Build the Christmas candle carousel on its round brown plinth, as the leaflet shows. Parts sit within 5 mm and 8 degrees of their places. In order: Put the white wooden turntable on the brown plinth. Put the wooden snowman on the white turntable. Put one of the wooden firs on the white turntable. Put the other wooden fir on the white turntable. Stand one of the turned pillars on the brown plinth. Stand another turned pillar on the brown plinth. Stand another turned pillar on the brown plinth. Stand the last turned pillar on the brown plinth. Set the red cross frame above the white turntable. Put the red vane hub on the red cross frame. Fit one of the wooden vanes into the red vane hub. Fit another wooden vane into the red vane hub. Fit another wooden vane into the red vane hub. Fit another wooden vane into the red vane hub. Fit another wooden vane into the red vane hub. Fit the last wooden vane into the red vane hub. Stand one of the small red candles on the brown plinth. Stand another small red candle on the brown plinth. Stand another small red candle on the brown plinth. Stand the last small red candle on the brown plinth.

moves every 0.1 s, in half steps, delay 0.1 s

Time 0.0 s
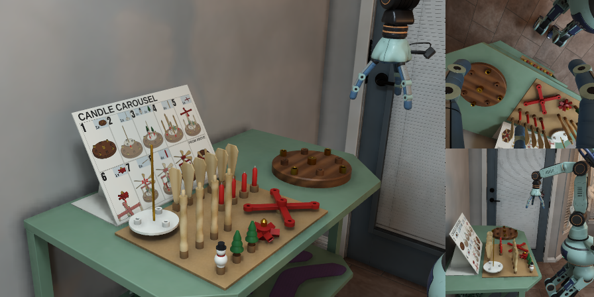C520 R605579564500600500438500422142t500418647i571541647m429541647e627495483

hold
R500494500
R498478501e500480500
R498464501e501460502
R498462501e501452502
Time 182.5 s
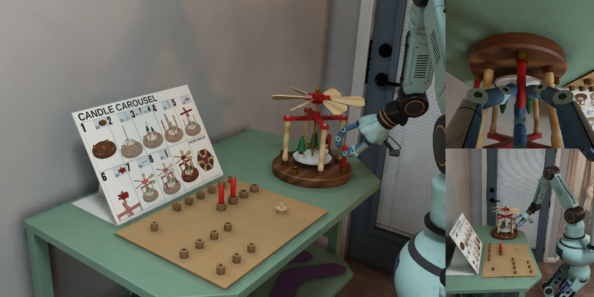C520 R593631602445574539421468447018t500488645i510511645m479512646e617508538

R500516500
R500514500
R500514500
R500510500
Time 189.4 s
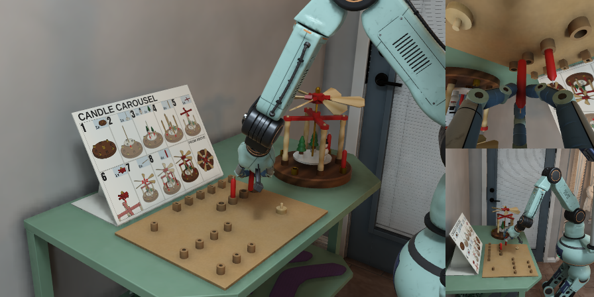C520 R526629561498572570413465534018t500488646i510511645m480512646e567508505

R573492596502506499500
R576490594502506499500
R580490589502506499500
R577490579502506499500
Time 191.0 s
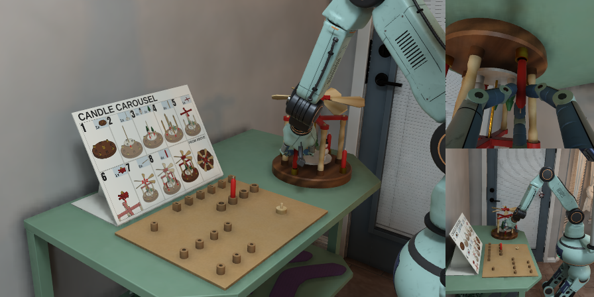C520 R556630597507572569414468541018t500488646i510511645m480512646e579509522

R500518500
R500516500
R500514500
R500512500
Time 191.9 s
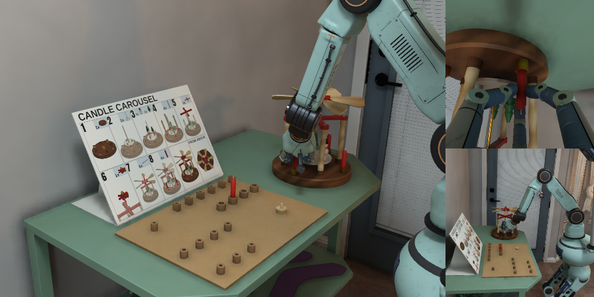C520 R556635597507572569414468541018t500489646i510512645m480512646e576512524

Rt500498500i502501500m498501500
Rt500497500i504502500m496502500
Rt500490500i507503500m495503500
Rt500489500i508501501m498501500
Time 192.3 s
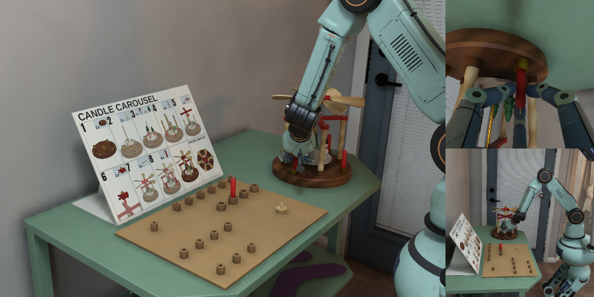C520 R556634597507572569414468541026t500483646i513513645m476513646e576512524

Rt500493500i507500501m502499500
R501494497i504499501m504498500
R500480486
R492466469500502500500i501499500
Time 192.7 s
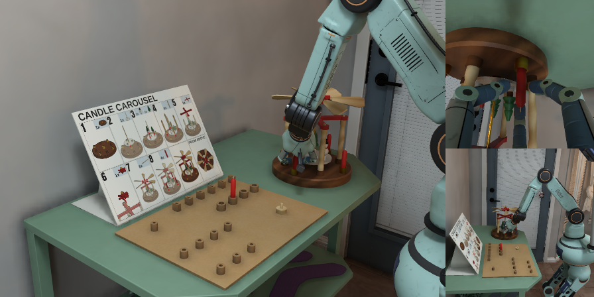C520 R556633597507572569414468541033t500476646i519513646m478513646e576511524

R473460451497508502500i501499500
R450468437493518504500
R424490432489530505500
R401504430485538507500
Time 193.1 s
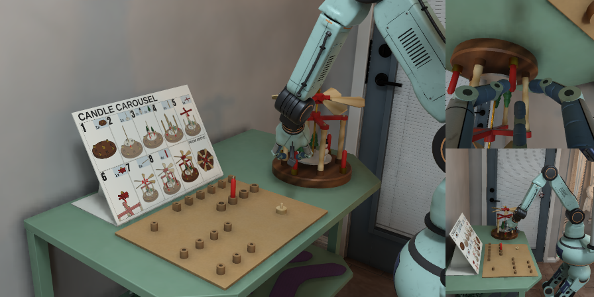C520 R548626585511574566419468550032t500476646i520512646m479512646e577506515

R389502426485542510500
R391492425483544511500
R392488424483544511500
R393492426483542511500
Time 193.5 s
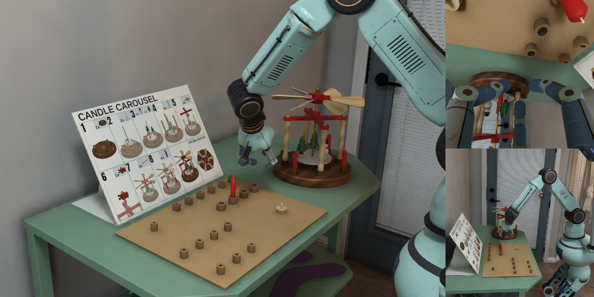C520 R526626569525582551441471575032t500476646i520512646m479512646e565511510

R399502431482540509500
R421516446485534507500
R458530475492522505500
R489534498498510504500
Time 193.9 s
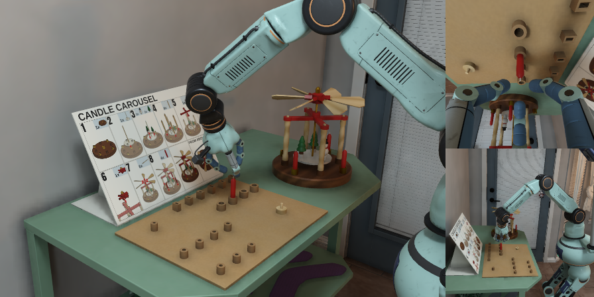C520 R507628554532588534465477591032t500476646i520512646m479512646e554521508

R503520505
R502506503
hold
hold
R508516505
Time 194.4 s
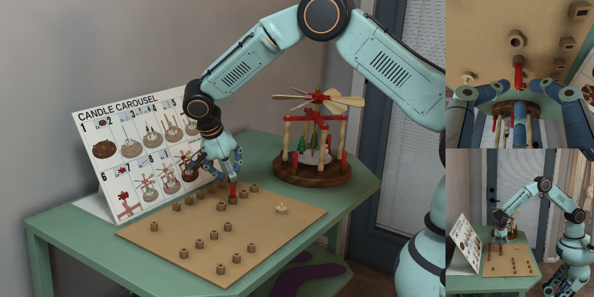C520 R506631555531589533467477592032t500476646i520512646m479512646e552524509

R515530509
R515536512
R511530510498500501500
R508520505
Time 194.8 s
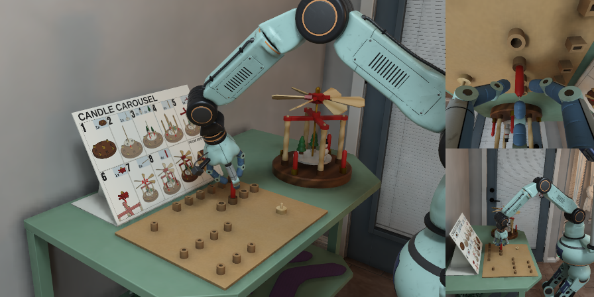C520 R509636556531589533467477592032t500476646i520512646m479512646e551526510

hold
hold
hold
Rt500507501i495497501
Ri493496498
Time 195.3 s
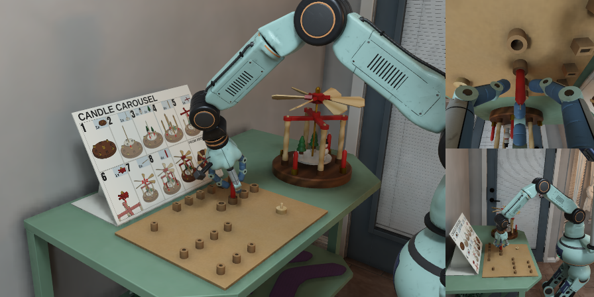C520 R510639557531589533468478592032t500476646i520512646m479512646e551527511

Rt500508500i492495497
Rt500506499i491495496
Ri492496497
Rt500504499i493496497
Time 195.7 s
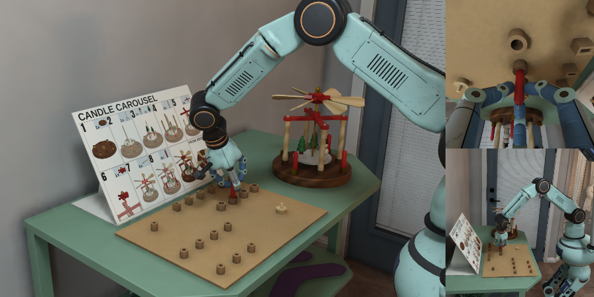C520 R510639557531589533468478592021t500484647i513508645m479512646e551527511

Rt500506499i494495498
Rt500508498
Rt500509497
Rt500510496i495495497
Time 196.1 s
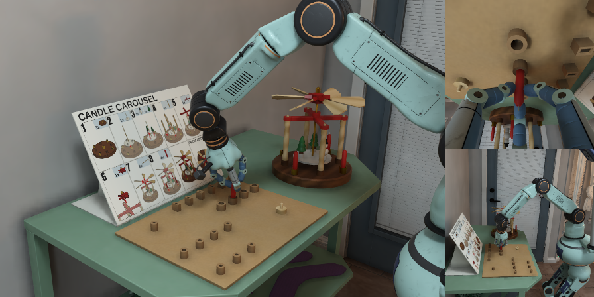C520 R510639557531589533468478592019t500486648i511508645m479512646e551527511

Rt500509495
hold
R500498500
R500482500
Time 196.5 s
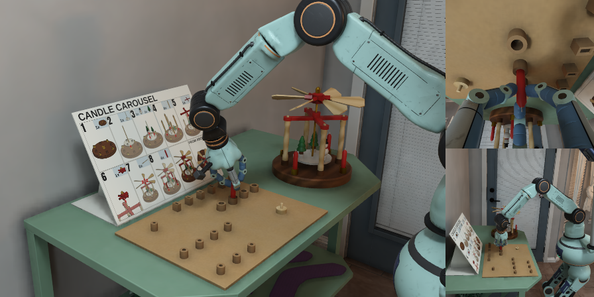C520 R510639557531589533468478592018t500488646i511511646m479512646e551527511

R500466500
R500460500
R500464500
R498478501
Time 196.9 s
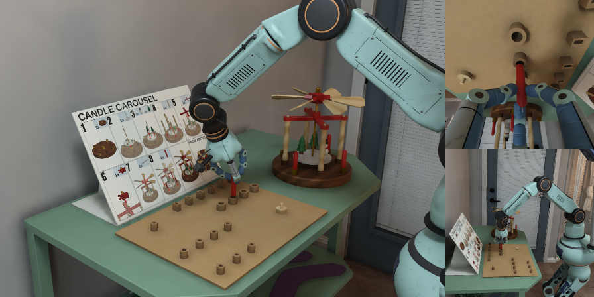C520 R510633557531589533468478592018t500489646i511511646m479512646e553523510

hold
hold
hold
hold
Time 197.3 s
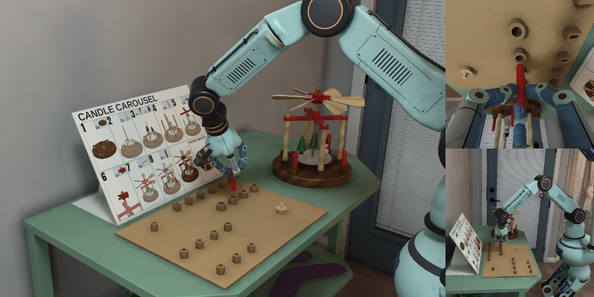C520 R509630557531589533468478592018t500489646i511511646m479512646e554522510

B501496500
B503490500
B506483500
B509477500
B511472500
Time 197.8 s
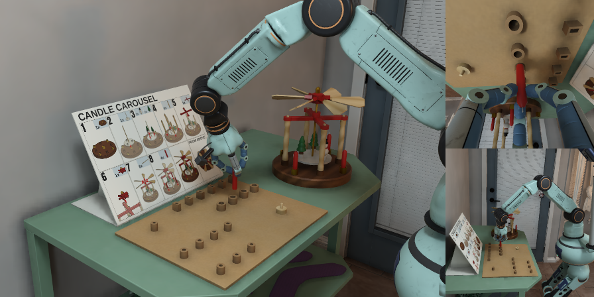C520 R511630560531589533468477592018t500489646i511511646m479512646e555522514

B511469500
B512466500
B512466500
B512467499
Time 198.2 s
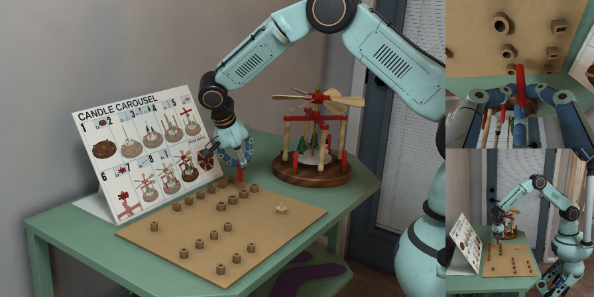C520 R515630574531589533468478592018t500489646i511511646m479512646e559522527

B511470499
B510474500
R501500497 B508479500
B506484500
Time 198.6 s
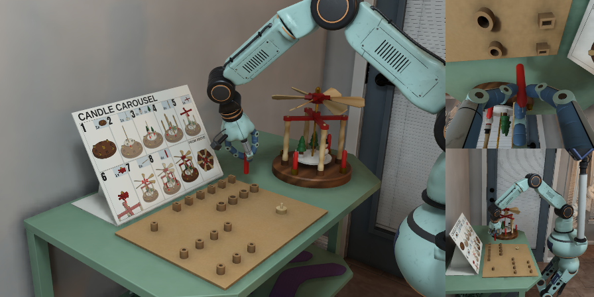C520 R520630588531589532468478592018t500489646i511511646m479512646e564522540

B503491500
hold
hold
hold
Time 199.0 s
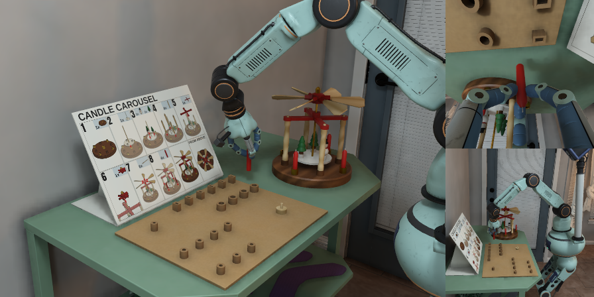C520 R521630593531589532468478592018t500489646i511511646m479512646e566522545

hold
hold
hold
hold
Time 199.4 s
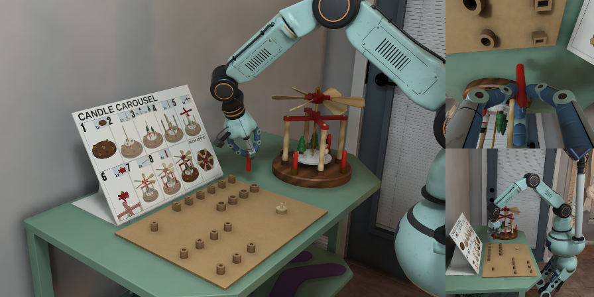C520 R521630592531589533468478592018t500489646i511511646m479512646e565522545

R504488507500506500500
R509480518500514500500
R517496541500532500500
R522520564500548500500
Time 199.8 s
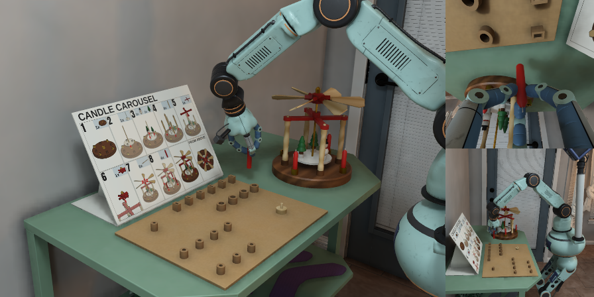C520 R522628595533589530475478594018t500489646i511511646m479512646e566523548

R523530580500556500500
R523528585503558501500
R526516581503558501500
R527504573500558500500
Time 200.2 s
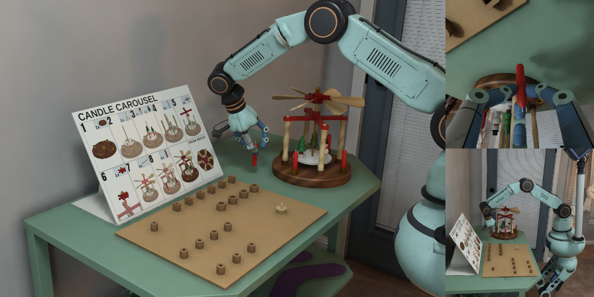C520 R528633611543589514516477596018t500489646i511511646m479512646e564538561

R532496565500558500500
R536490560500558500500
R539484553500558500500
R539480551500558500500
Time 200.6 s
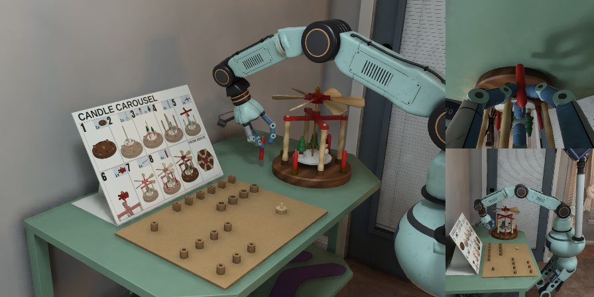C520 R533632623545589497550477583018t500489646i511511646m479512646e566547571

R541478550500558500500
R543478546499558498500
R544480536499552498500
R545484526500546500500
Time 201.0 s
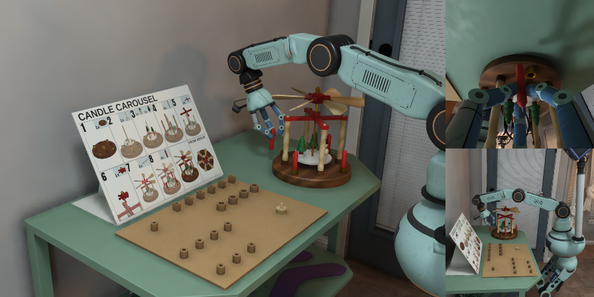C520 R542628633539589478581478554018t500489646i511511646m479512646e573558582

R539494506500528500500
R530504488
R515504486500502500500
hold
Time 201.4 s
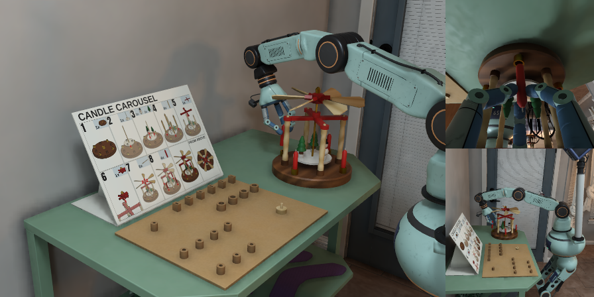C520 R550626635534589469591478535018t500489646i511511646m479512646e579554585

R500502500
hold
hold
R500508496502500496500
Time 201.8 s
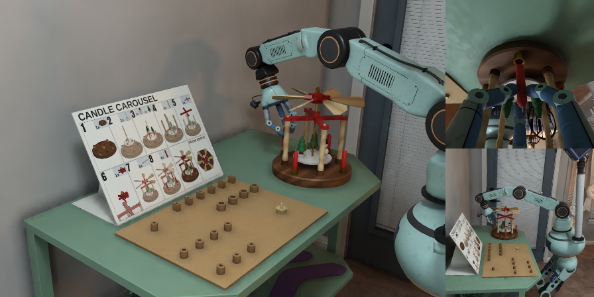C520 R551627634533589469591478534018t500489646i511511646m479512646e579552585

R500516493505500492500
R500522493
R501522494502498496500
R501520497
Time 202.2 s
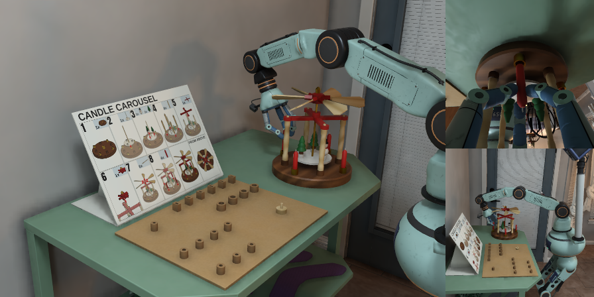C520 R551629633537588471590474534018t500489646i511511646m479512646e578552584

R500516500
R500516500
R500518500
R500518500
